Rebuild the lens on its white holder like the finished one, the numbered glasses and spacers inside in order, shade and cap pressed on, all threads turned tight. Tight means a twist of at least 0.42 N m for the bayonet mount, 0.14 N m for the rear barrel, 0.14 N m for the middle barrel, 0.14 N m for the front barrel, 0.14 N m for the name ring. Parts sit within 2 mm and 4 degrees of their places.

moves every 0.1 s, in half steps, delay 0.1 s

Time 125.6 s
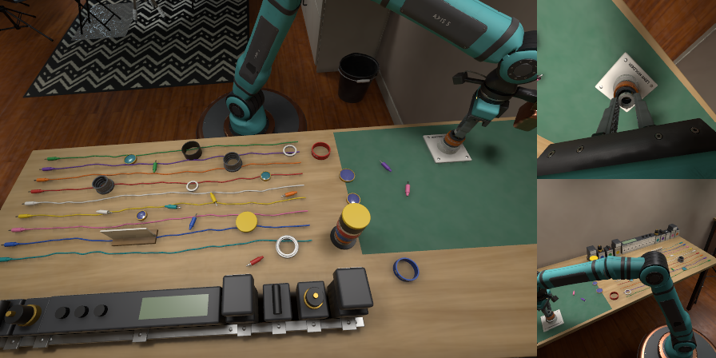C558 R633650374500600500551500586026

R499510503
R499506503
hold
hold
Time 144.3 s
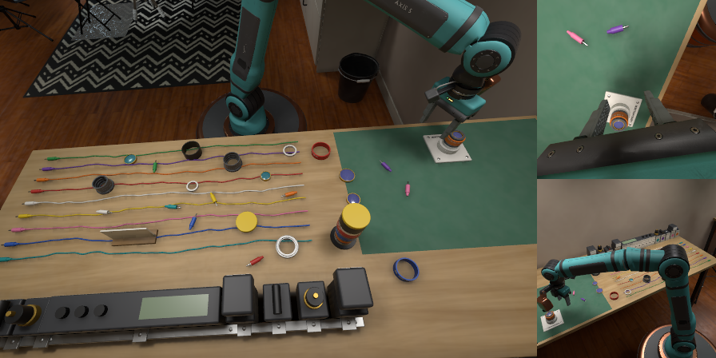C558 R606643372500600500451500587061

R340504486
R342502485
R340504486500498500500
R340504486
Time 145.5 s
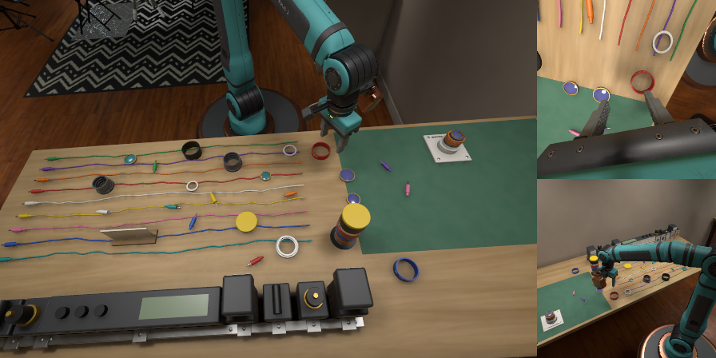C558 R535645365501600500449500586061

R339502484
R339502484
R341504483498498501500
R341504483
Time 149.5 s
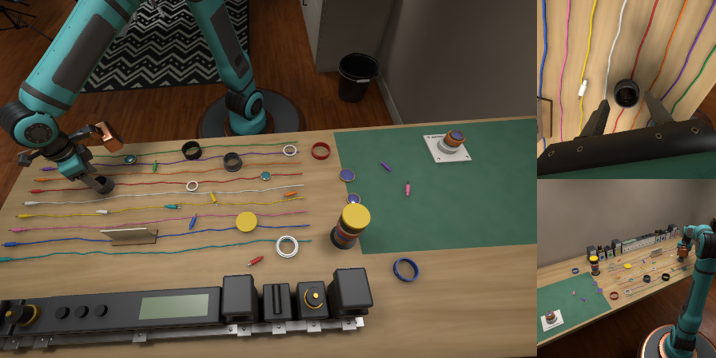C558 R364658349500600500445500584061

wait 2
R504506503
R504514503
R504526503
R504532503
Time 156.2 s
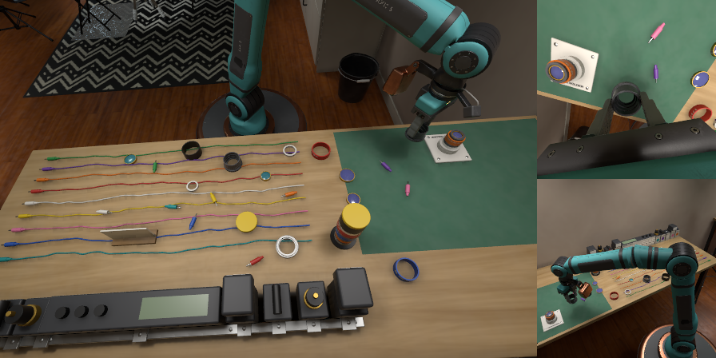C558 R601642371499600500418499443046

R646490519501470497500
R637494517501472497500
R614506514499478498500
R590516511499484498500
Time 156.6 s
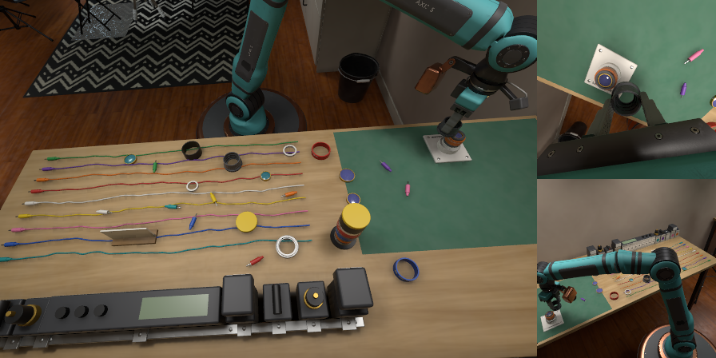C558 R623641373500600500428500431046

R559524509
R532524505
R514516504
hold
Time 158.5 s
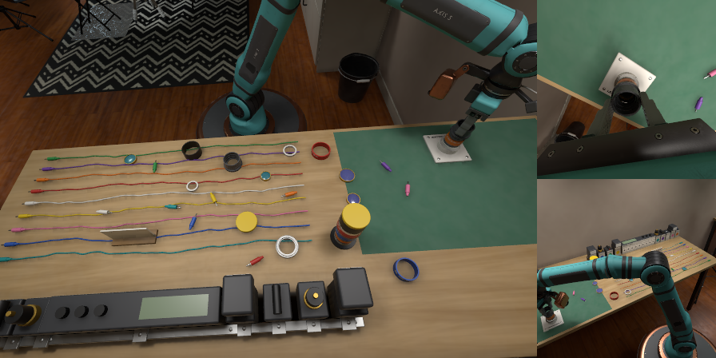C558 R633646374500600500432500427046

R498510501500506500500
R498506501500546500500
R499502503500592500500
R499498503500630500500
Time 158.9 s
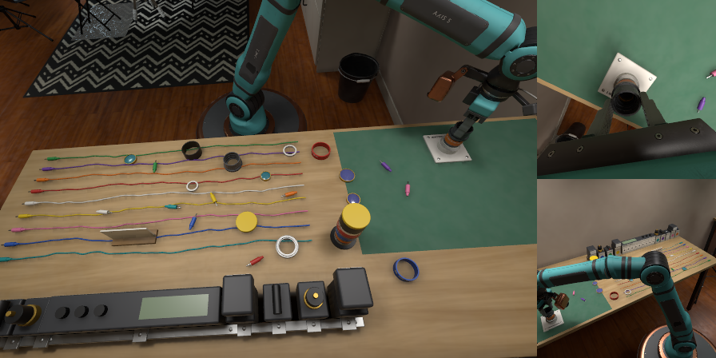C558 R633648374500600500428500430046

R499498503500648500500
R499498503500654500500
R498498501500658500500
R498498501500658500500
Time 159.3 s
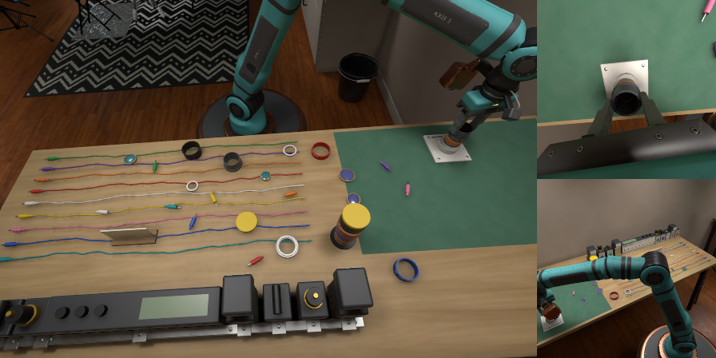C558 R633648374500600500400500494046

R498498501500660500500
R498498501500660500500
R498498501500660500500
R498498501500660500500
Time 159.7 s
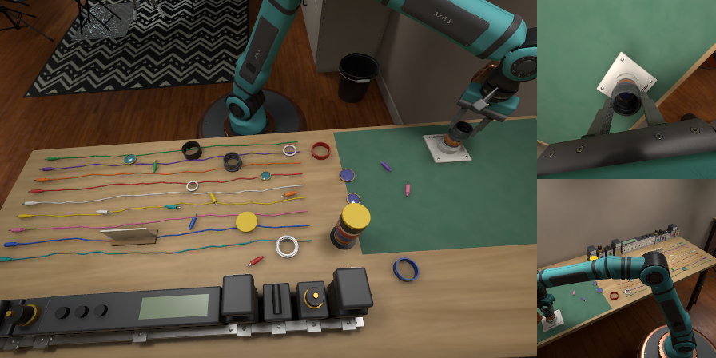C558 R633648374500600500428500570046

R498498501500658500500
R498498501500658500500
R498498501500658500500
R498498501500660500500
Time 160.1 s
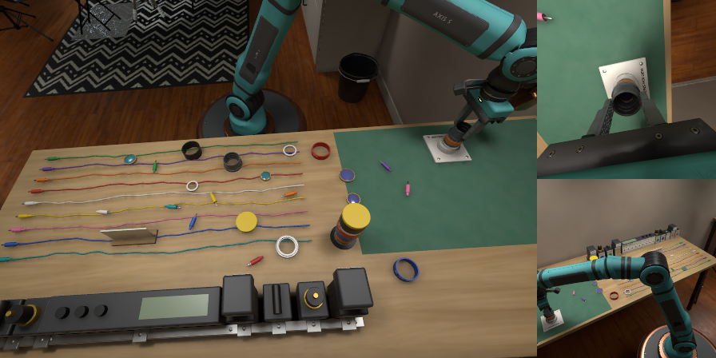C558 R633648374500600500514500599046

R498498501500660500500
R496498502501660502500
R496498502501660502500
R496498502501660502500
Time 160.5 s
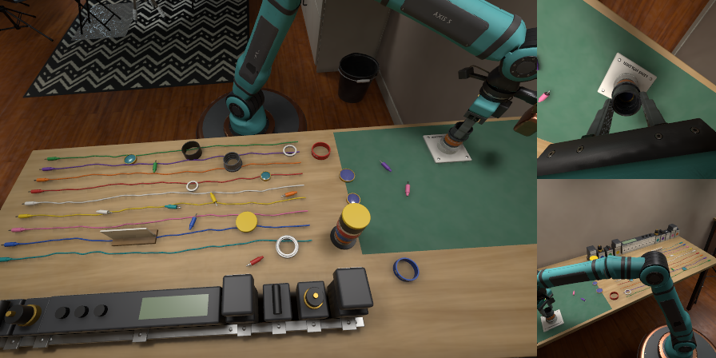C558 R633648374500600500577500564046

R496498502500660500500
R496498502498658501500
R496498502498658501500
R496498502501658502500
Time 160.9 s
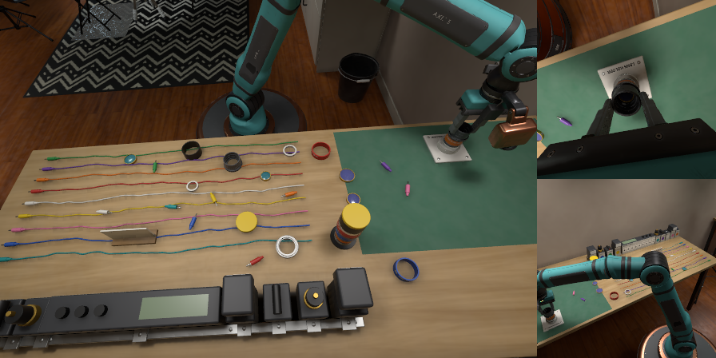C558 R633648374501600500599499486046

R496498502501660502500
R496498502501660502500
R497498504501660502500
R497498504501660502500
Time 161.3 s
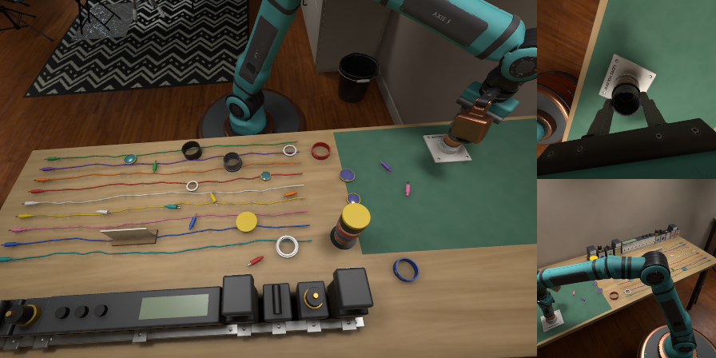C558 R633648374500600500556500417046

R497498504501652502500
R497498504501612502500
R498498501500568500500
hold
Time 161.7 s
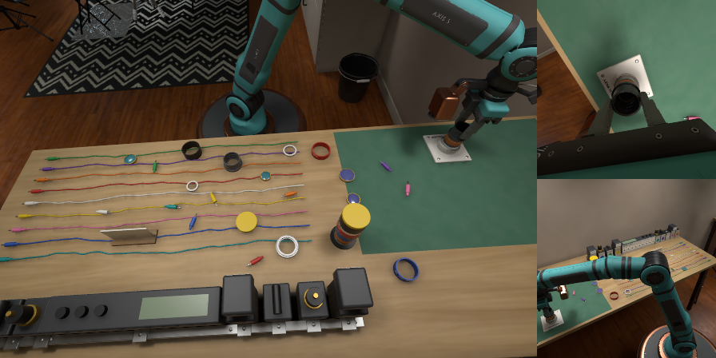C558 R633648374500600500481500402046

R498498501
hold
R498498501500500500500
R498498501500492500510
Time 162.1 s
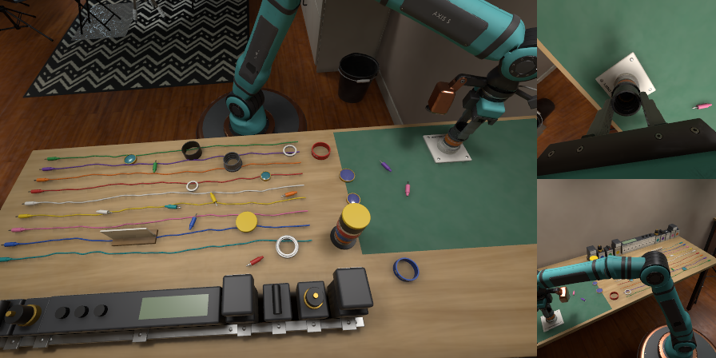C558 R633648374500600500468500405046

R498498501500454500508
R498498501500408500500
R499496503500370500500
R499496503500350500500
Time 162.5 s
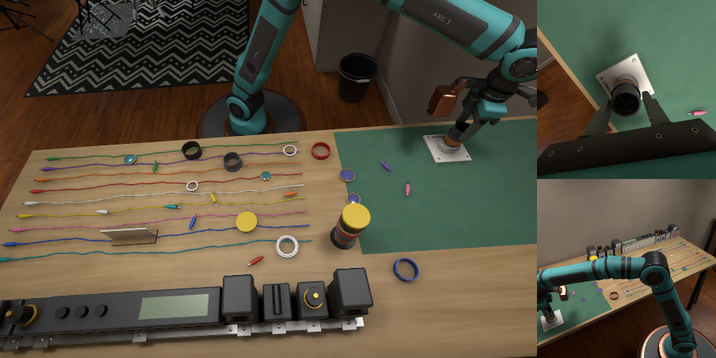C558 R633648374500600500485500401054

R499496503500344500500
R499496503500342500500
R499496503499342498500
R499496503499340498500
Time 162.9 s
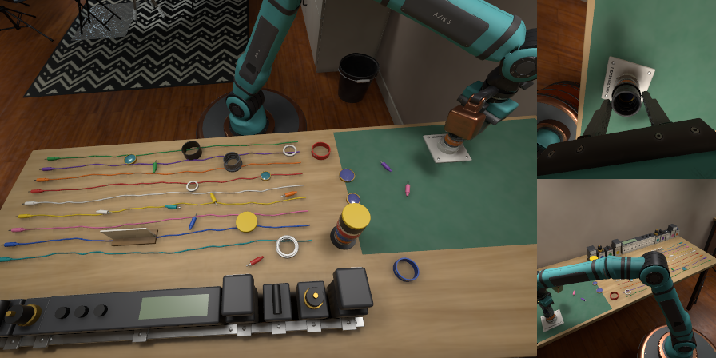C558 R633648374500600500560500420054

R498496501499340498500
R498496501500340500500
R498496501500342500500
R498498501500342500500
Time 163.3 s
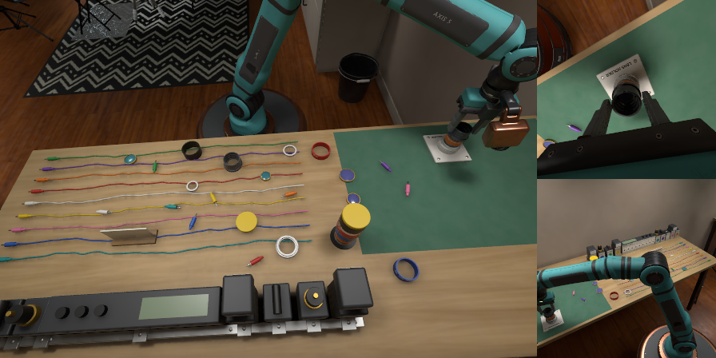C558 R633648374500600500600500491054

R498498501502342499500
R498496501502340499500
R498496501502340499500
R499496503501340497500
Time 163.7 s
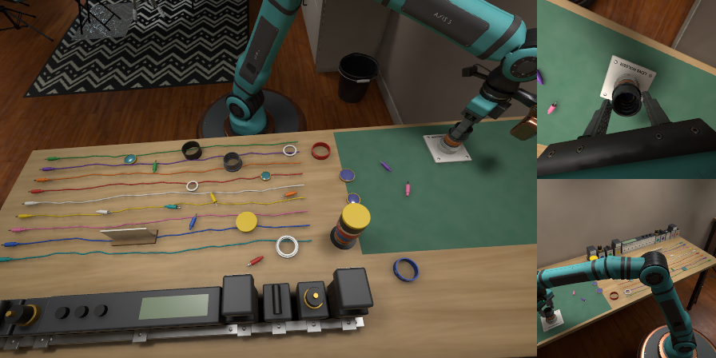C558 R633648374499600500574500568054

R497496504501340497500
R497496504499340498500
R498496501500342500500
R498498501500342500500
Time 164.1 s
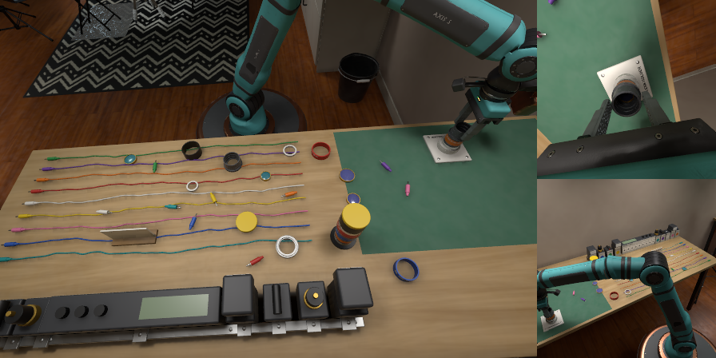C558 R633648374500600500499500600054

R498498501500342500500
R498498501500340500500
R498496501500340500500
R498496501500340500500
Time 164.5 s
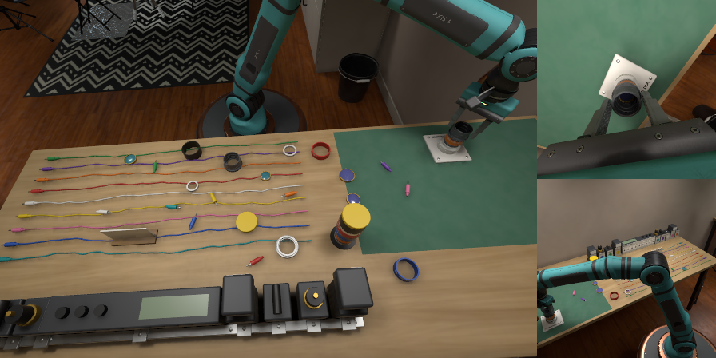C558 R633648374500600500425500566054

R499496503500340500500
R499496503500342500500
R499496503500342500500
R498498501500348500500
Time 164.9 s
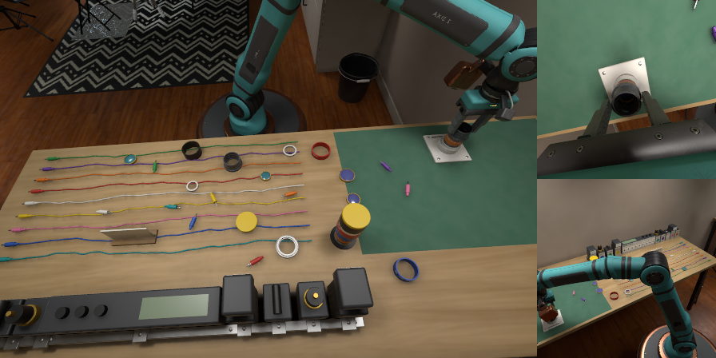C558 R633648374500600500401500488054

R498498501500386500500
hold
hold
hold
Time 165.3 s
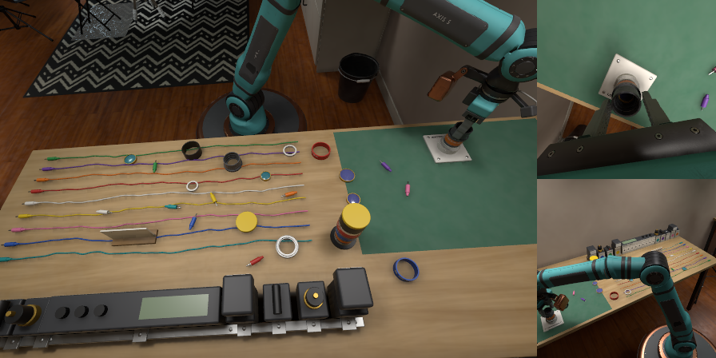C558 R633648374500600500429500430054

hold
hold
R498496501500546500489
R498496501500592500500
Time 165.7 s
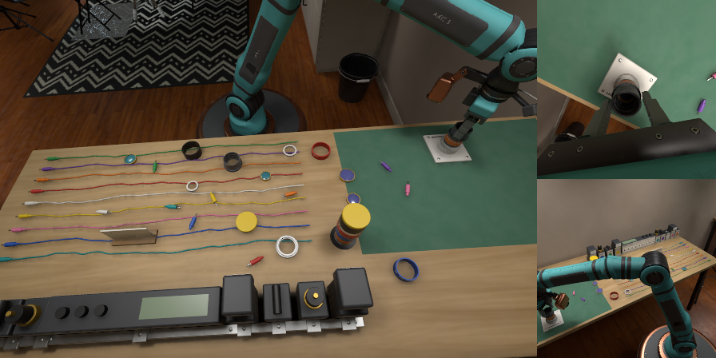C558 R633648374500600500432500427054

R498496501500634500500
R498498501500650500500
R498498501500656500500
R498498501500658500496
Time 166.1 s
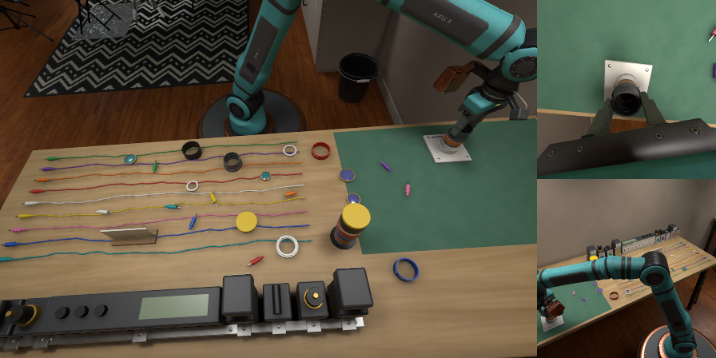C558 R633648374500600500404500473047

R498498501500660500500
R498498501500660500500
R498498501500660500500
R498498501500660500500
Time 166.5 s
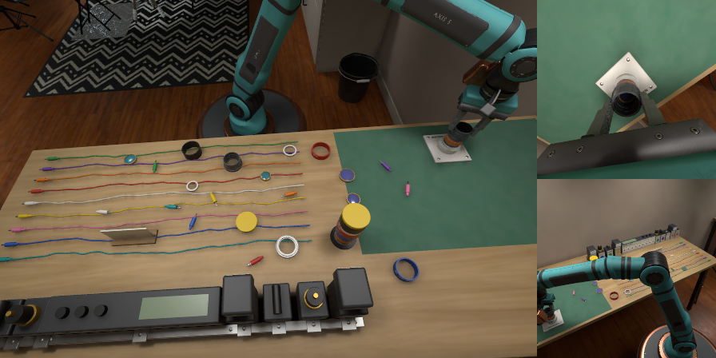C558 R633648374500600500415500553046

R498498501500660500500
R498498501500660500500
R498498501500660500500
R498498501500658500500
